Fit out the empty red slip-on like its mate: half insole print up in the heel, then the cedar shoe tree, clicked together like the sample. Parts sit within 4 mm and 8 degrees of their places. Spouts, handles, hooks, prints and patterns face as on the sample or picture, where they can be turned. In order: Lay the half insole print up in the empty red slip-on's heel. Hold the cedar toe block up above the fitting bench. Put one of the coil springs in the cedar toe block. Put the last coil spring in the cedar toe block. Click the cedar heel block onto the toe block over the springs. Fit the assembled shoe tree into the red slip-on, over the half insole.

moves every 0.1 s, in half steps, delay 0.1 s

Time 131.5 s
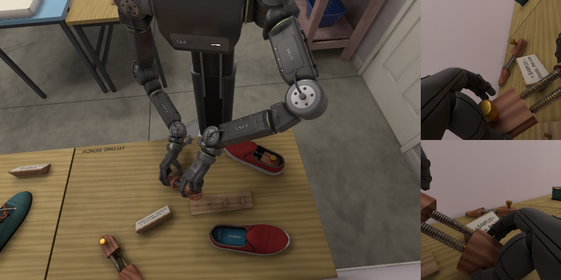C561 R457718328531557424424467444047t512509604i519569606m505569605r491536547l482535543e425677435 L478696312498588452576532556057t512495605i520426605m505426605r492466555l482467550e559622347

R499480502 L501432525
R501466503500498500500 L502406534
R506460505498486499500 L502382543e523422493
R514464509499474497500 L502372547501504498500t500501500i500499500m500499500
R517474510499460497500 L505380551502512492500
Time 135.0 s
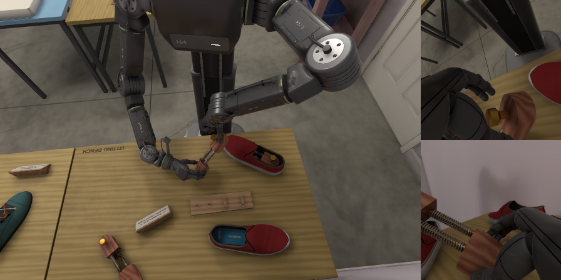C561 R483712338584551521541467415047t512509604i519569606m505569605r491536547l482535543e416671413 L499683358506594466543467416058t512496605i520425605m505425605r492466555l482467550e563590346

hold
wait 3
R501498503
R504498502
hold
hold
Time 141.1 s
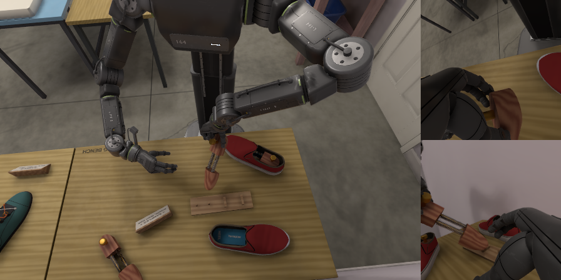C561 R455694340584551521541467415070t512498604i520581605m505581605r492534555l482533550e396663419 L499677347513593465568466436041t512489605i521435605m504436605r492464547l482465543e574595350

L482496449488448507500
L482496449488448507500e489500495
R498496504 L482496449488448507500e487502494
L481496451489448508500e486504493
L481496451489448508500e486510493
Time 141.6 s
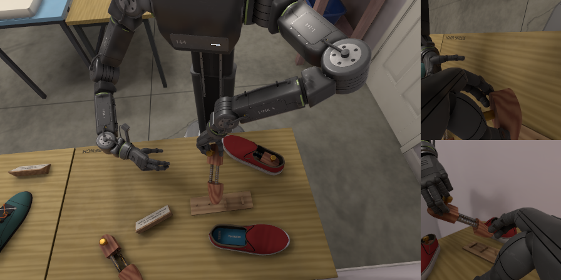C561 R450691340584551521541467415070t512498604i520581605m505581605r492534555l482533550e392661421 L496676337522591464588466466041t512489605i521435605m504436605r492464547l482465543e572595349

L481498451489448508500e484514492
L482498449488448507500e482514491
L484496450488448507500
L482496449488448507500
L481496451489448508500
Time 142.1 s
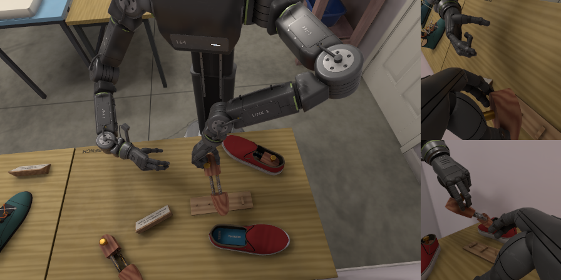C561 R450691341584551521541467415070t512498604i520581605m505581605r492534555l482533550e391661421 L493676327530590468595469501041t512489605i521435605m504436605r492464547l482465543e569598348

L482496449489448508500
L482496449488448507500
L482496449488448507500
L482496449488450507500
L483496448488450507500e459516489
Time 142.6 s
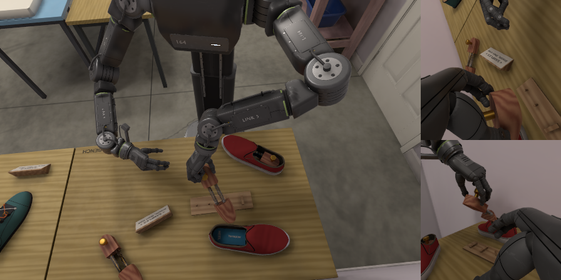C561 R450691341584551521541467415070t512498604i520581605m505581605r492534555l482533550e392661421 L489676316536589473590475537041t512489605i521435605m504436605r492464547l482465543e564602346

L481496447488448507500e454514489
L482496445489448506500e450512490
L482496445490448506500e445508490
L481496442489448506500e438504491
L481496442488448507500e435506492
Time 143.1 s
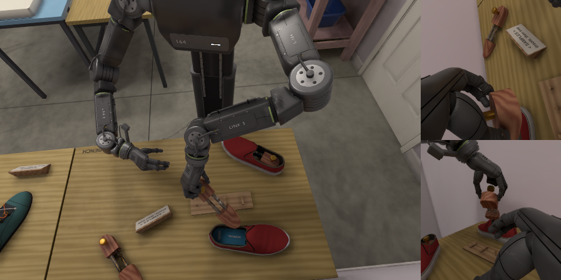C561 R450691341584551521541467415070t512498604i520581605m505581605r492534555l482533550e392660421 L485676305540590481572482567041t512489605i521435605m504436605r492464547l482465543e555604344

L480496440488448507500
L480496440488450507500i497521494m501517494
L481494438489450506500
L479496437489448506500
L479496437489448508500
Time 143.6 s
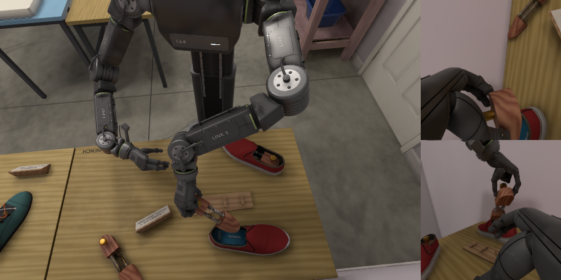C561 R450691341584551521541467415070t512498604i520581605m505581605r492534555l482533550e392660421 L481675293541590489545491589041t512489605i520435605m505436605r492464547l482465543e543607343

L479500437489450508500
L482502441490454506500
L485508451491460505500
L488512464492470503500
L495512478495480502500
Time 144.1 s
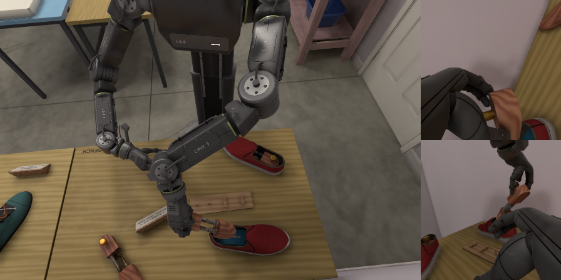C561 R450691341584551521541467415070t512498604i520581605m505581605r492534555l482533550e392660421 L477676281539592497514497599041t512489605i520435605m505436605r492464547l482465543e527612345

L499508488
hold
hold
L503498504498500499500
hold
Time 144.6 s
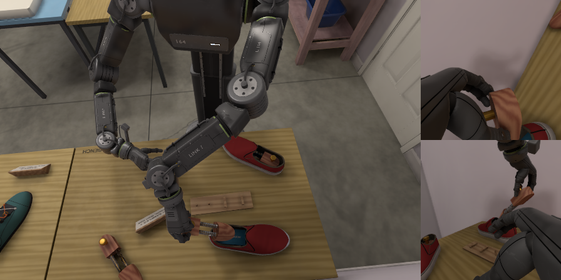C561 R450691341584551521541467415070t512498604i520581605m505581605r492534555l482533550e392660421 L476678279539592498508499600041t512489605i520435605m505436605r492464547l482465543e521614347

hold
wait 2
L505498503
R504500502 L507498503
hold
hold
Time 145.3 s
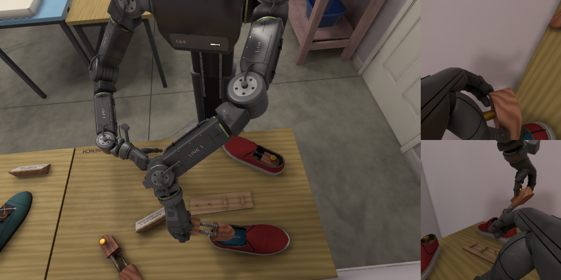C561 R450691341584551521541467415070t512498604i520581605m505581605r492534555l482533550e392660421 L476678279539592497508500600041t512489605i520435605m505436605r492464547l482465543e521614347

hold
hold
L504498502498500495500
L505500503495500491500
L505504503492498485500
L507508503491496481500e468528516
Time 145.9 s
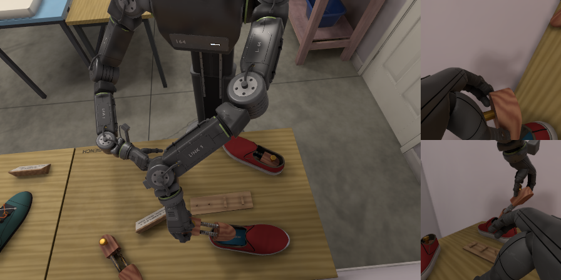C561 R450691341584551521541467415070t512498604i520581605m505581605r492534555l482533550e392660421 L477678279541591497508500600041t512489605i520435605m505436605r492464547l482465543e520615347

L507524503491496482500e466542521
L510540502493498486500e468554525
L516552503e479552521
L521554503
R504498502 L525546503
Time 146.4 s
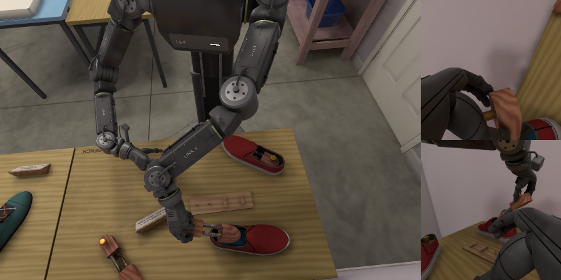C561 R450691341584551521541467415070t512498604i520581605m505581605r492534555l482533550e392660421 L478683279550587493506504600041t512489605i520435605m505436605r492464547l482465543e516622350

L525536503
L519520502
hold
L507502503
hold
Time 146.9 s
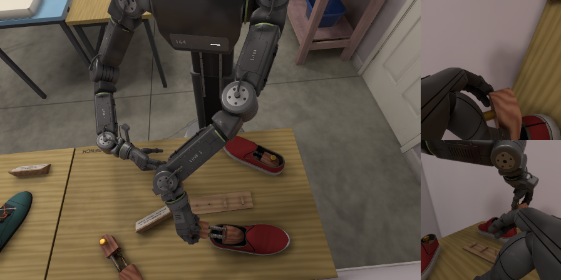C561 R450691340584551521541467415070t512498604i520581605m505581605r492534555l482533550e392660421 L482690279550586493506504600041t512489605i520435605m505436605r492464547l482465543e517626351

hold
hold
hold
L515504501
L529512500499500497500
L545520499498500495500
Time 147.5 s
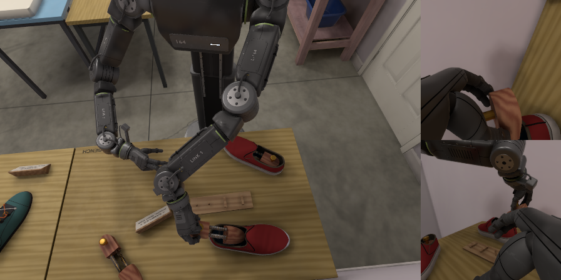C561 R450691341584551521541467415070t512498604i520581605m505581605r492534555l482533550e392660421 L483691279550586493506505600041t512489605i520435605m505436605r492464547l482465543e517626351

L553526501497500492500
L557530500497498492500
L555530501498498490500
L549528499498500490500
L540524499501500489500
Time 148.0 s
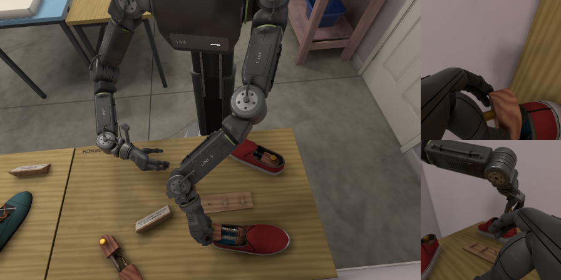C561 R450691340584551521541467415070t512498604i520581605m505581605r492534555l482533550e392660421 L493697278554584492506506600041t512489605i520435605m505436605r492464547l482465543e523629350

L536524499499500488500
L530524501499500488500
L523524502499500488500e483526518
L516522503499500488500e473528520
L510522502499500488500e460528528
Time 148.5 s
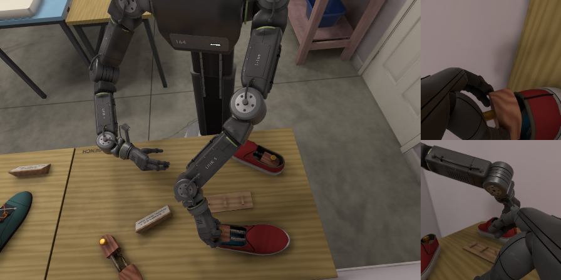C561 R450691340584551521541467415070t512498604i520581605m505581605r492534555l482533550e392660421 L499702277560579492506506600041t512489605i520435605m505436605r492464547l482465543e523632352

L505518503t503472494i497516497m500513496e454524527
L503514504t501490499i499506499m500504499
L502506505500500496500t500501500i500499500m500499500
Li500499500m500498500
Lt500502500i500499500m500498500
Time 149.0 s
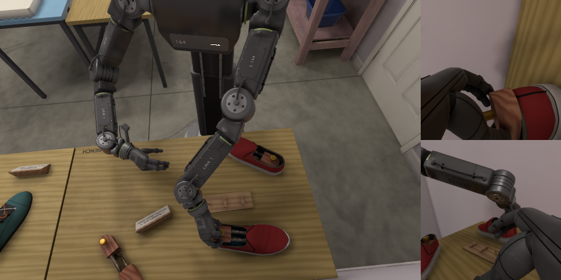C561 R450691341584551521541467415070t512498604i520581605m505581605r492534555l482533550e392661421 L499705277564576492507506600044t512491605i520433605m505436605r492464547l482465543e517637356

Lt500502500i500498500m500497500
Lt500506499i500495500m500494500r500500501l500501501
Lt500504500i500493500m500491500r500501504l500500502
Lt500501500i500496500m500495500r500501503l500501504
L505496504i499500500r500501506l500501502
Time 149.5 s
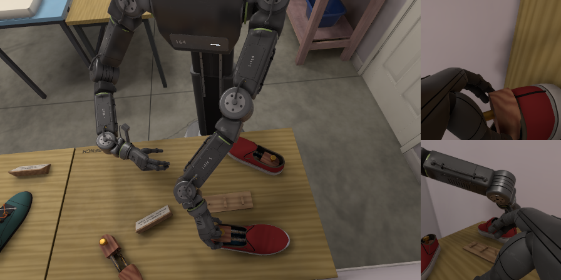C561 R450691340584551521541467415070t512498604i520581605m505581605r492534555l482533550e392661421 L499705277565576492507505600056t512496604i520427605m505428605r492465550l482465545e516637356

Lt500498500m500501500r500501504l501502503
Li500501500r500501504l501501503
Ll501500503
Ll500500502
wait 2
L504494502500504504500
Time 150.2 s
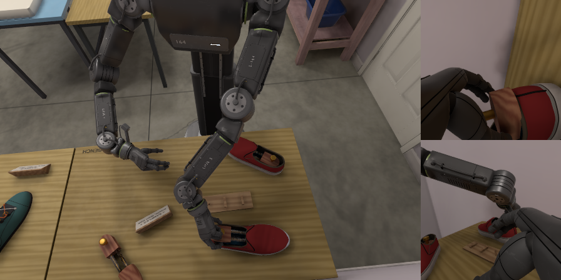C561 R450691341584551521541467415070t512498604i520581605m505581605r492534555l482533550e392661421 L499705277565576492507505600054t512494604i520428605m505428605r492467556l482467550e516637356

L505490503500508509500
L509484504503514517500
L511480505505520522500t500497500i500503500m500503500
L513480506507526528500t500495500i500505500m500505500
L511480505508530530500t500495500i500505500m500505500
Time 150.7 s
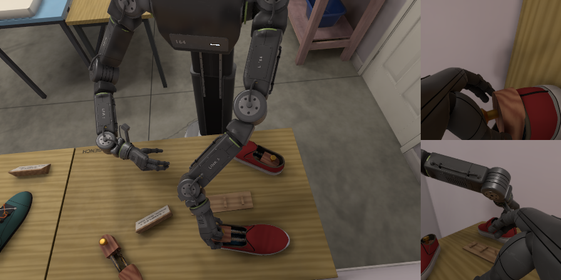C561 R450691340584551521541467415070t512498604i520581605m505581605r492534555l482533550e392661421 L500704277559580489512505599052t512493604i520428605m505429605r492467556l482467550e527635352

L511484505507532532500t500495500i500505500m500505500
L509486504508532535500t500496500i500505500m500505500
L509486504508534535500t500496500e588484497
L510486502508534535500t500498500i500501500e581484503
L510488502508534535500t501491499i499504500m500504499r500499499l500500499e573484505
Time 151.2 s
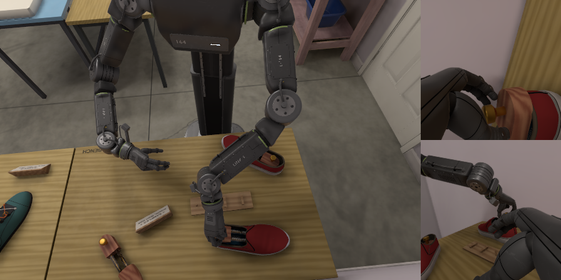C561 R450691341584551521541467415070t512498604i520581605m505581605r492534555l482533550e392661421 L501701277538591483532505595037t512486604i520436605m505437605r492467556l482467550e548632349

L510488502508532535500t500499500i500501500m500501500r500499500l501500500e565486508
L508488502506530534500m500499500l500500501
L508488502506526529500l500500501
L505490503504520524500t500501500
L505492503503516517500r500501500
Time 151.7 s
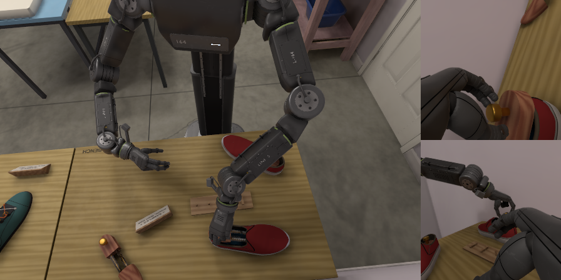C561 R450691341584551521541467415070t512498604i520581605m505581605r492534555l482533550e392660421 L501699277513598482550509586034t513484604i520437605m505437605r492466555l482467550e561630351

L504496502
hold
hold
Lt500498500i500503500m500503500
Lt500495500i500505500m500505500
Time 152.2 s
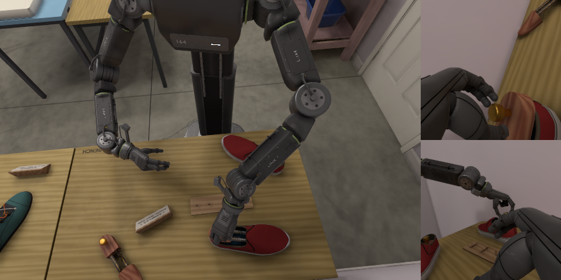C561 R450691340584551521541467415070t512498604i520581605m505581605r492534555l482533550e392660421 L501699277504598483555512583034t513484604i520437605m505437605r492467556l482467550e564629351

Li500505500m500505500
Lt500496500i500505500m500505500
Lt500496500i500505500m500505500
Lt500496500i500505500m500505500
Lt500496500i500502500m500505500
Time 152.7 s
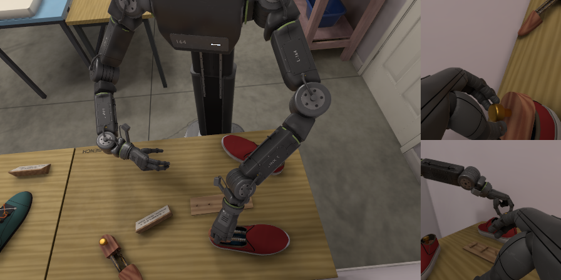C561 R450691340584551521541467415070t512498604i520581605m505581605r492534555l482533550e392660421 L501699277504598483555512583022t513478604i520444606m505444605r492467555l482467550e564629351

Lt500501500i499500500m500505500
Lt500499500i499502500m500501500
Lt501492498i499506498m500503498r500500499l500500499
Lt501485496i499508498m500505497r500500497l500500498
Lt501485496l501500498
L503498504t501485496i499508498m500505498r500500497l501500498
L512496503497500501500m500506498l501500498
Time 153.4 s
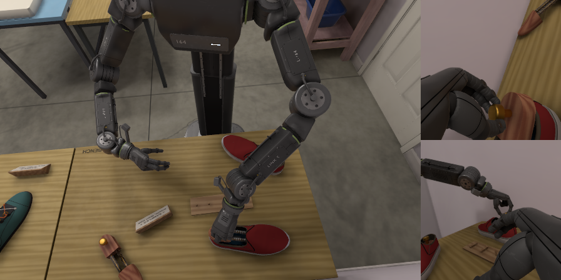C561 R450691340584551521541467415070t512498604i520581605m505581605r492534555l482533550e392660421 L502699277504598483555512583016t513476604i520446606m505449605r492467553l482467548e564629351

L521496503i499509497r500500498l500500498
L530496501t502485495r500500498l500500498
L533500500499500497500m500506497r500500498l500500498
L529506500499500493500t502484495r500500498
L520512500499500488500i498509497m499507497l500499498
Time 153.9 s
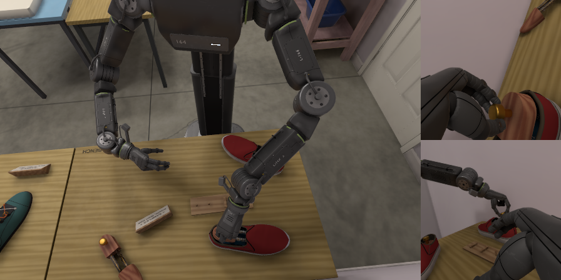C561 R450691340584551521541467415070t512498604i520581605m505581605r492534555l482533550e392660421 L506699277504598482555513583016t513476604i520447606m505449605r492467550l482467545e567629352

L505520503499500484500r499499499
L494526504499500479500t502483495i498510497
L487530505498500477500i499510497m500507497r500499499l500499499
L482530505496500476500t502482494r500499499
L482532505498500477500i499511497
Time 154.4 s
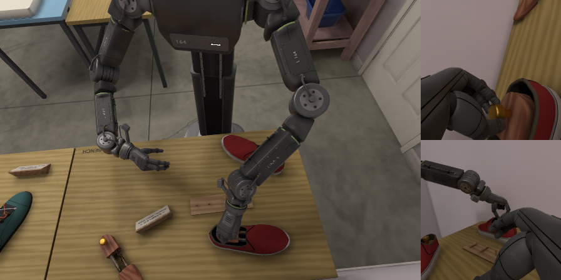C561 R450691340584551521541467415070t512498604i520581605m505581605r492534555l482533550e392660421 L507703277516597481556507582015t513476604i520446606m505449605r492466548l482466543e564630352

L482532505498500477500r500499499
L485528504499500479500t502481494
L485524504497500483500i498511496r500499499
L492514503499500488500
hold
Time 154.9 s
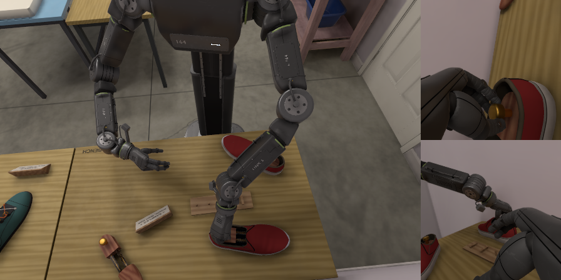C561 R450691340584551521541467415070t512498604i520581605m505581605r492534555l482533550e392660421 L504709277530593480557500582015t513475604i521447606m505449605r492464547l482465543e555633351

L499500502499500497500
L501500503
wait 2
L501500503
Lt501490497i499506498m500504498
Lt501500500i500501500m500501500
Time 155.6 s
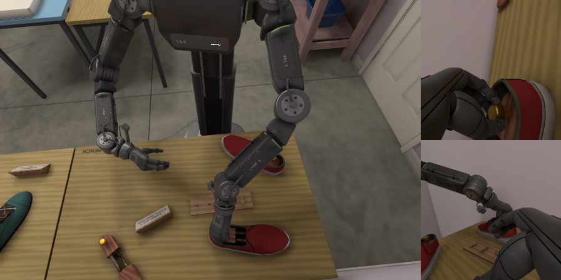C561 R450691341584551521541467415070t512498604i520581605m505581605r492534555l482533550e392660421 L503710278531593479557499582016t512476604i521446605m505449605r492464547l482465543e553634351

Lt500501500i500499500m500499500
Lt500501500i500498500m500498500
Lt500501500i500498500m500497500
Lt500502500i500497500m500497500
Lt500505500i500496500m500494500r500500502l500500502
Lt500503500i499497500r500501503l500501503
Lt500501500r500502506l501502503
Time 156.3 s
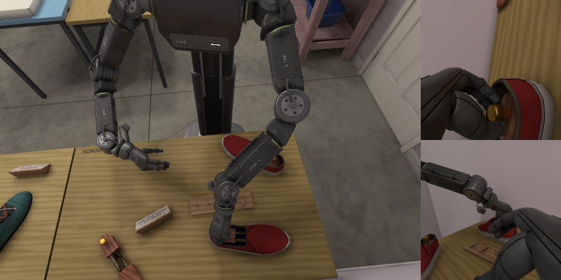C561 R450691340584551521541467415070t512498604i520581605m505581605r492534555l482533550e392660421 L503710278531593479557499582026t512481605i521442606m505443605r492464548l482465544e553634351

Ll500501504
L501492503t500502500i500497500m500497500
L501480503r500500502l500500503
L501460503r500500502e513476491
L503438504e525466490
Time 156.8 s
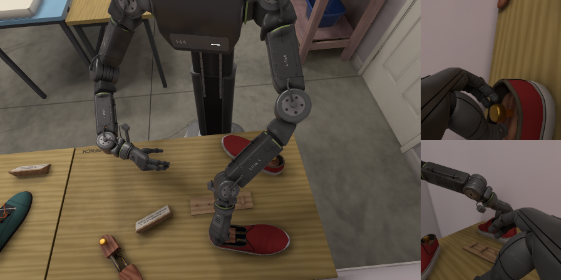C561 R450691340584551521541467415070t512498604i520581605m505581605r492534555l482533550e392660421 L503709278531593479557499582032t512483605i520438606m505439605r492466554l482467549e553633351

L504422515r500500501e538454489
L509408533
L510410549
L513422561
L512440559
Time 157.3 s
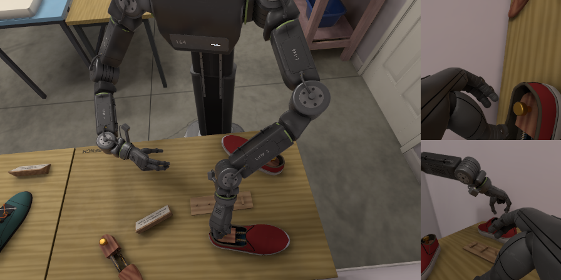C561 R450691340584551521541467415070t512498604i520581605m505581605r492534555l482533550e392661421 L504693282531593479557500582033t512483605i520438606m505438605r492466555l482467550e562625349

L511456547
L509472533
hold
L502494510
hold
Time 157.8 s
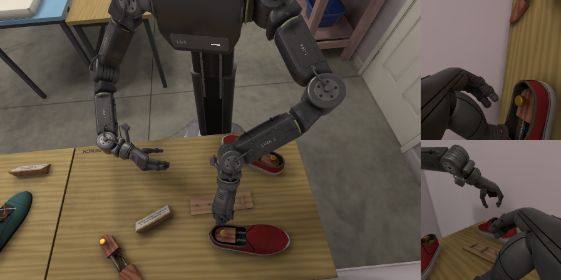C561 R450691340584551521541467415070t512498604i520581605m505581605r492534555l482533550e392661421 L506686289531593479557500582033t512483605i520438606m505438605r492466555l482467550e570621351

hold
hold
hold
hold
L499500502
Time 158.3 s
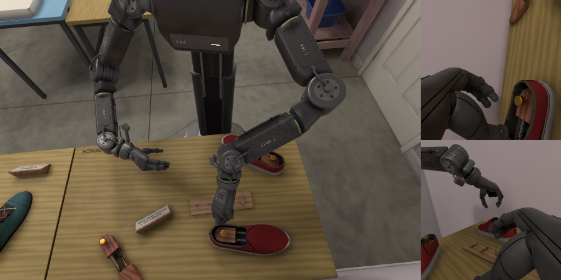C561 R450691340584551521541467415070t512498604i520581605m505581605r492534555l482533550e392661421 L506686290531593479557499582033t512483605i520438606m505438605r492466555l482467550e570621351

hold
hold
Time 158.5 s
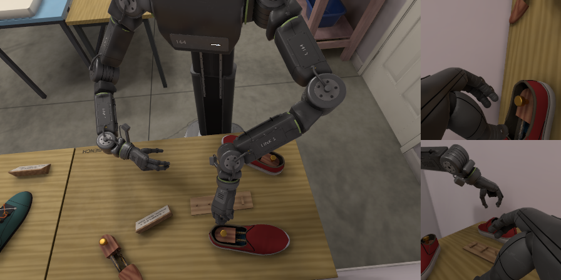C561 R450691340584551521541467415070t512498604i520581605m505581605r492534555l482533550e392661421 L506686290531593479557499582033t512483605i520438606m505438605r492466555l482467550e570621351

L499498502
hold
hold
hold
hold
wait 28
done
